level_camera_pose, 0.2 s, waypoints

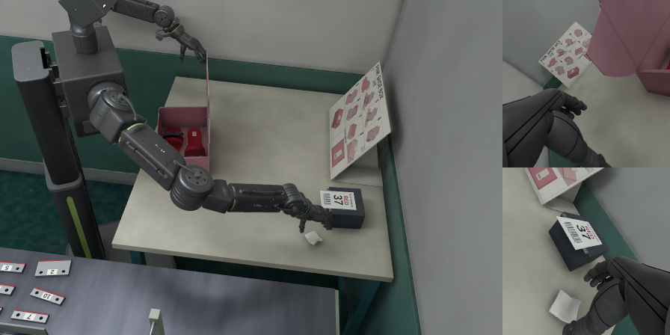R 263 1177 910, 6 100 -5, 93 -4 37, 65, tips 13 0 105, 18 78 105, 3 78 105, -11 79 103, -23 80 90. L -179 1057 1628, 10 99 -3, -94 11 31, 81, tips 13 8 104, 18 -87 105, 4 -87 105, -11 -87 102, -23 -86 87. Base. Camera 2045, 4 71 70, 100 -6 0
R566794477506600495593496537065t500500500i500500500m500500500r500500500l500500500 L455764657510599497406511531081t500500500i500500500m500500500r500500500l500500500 B500500500

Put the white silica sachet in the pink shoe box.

R568800477504600494587499549065i500499500m500499500 L455764657510599497406511531080r500500501l500500501
